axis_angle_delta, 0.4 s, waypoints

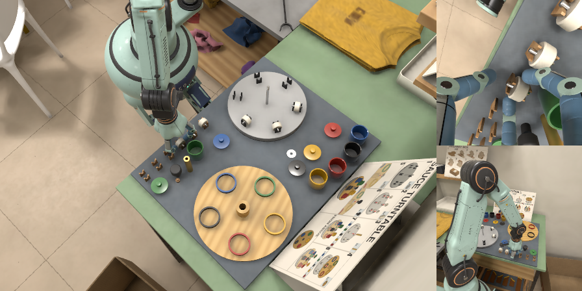R 236 -188 37, 0 4 -100, 100 -1 0, 36, tips 0 -26 147, 22 13 147, -22 13 147. Base. Camera 797 -463 1171, -36 27 -89, 71 70 -7

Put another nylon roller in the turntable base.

position: 0.0 0.0 0.0; gripper: 3.0; thumb: 0.0 0.0 0.0; index: -0.3 -0.2 0.1; middle: 0.6 -0.3 0.2
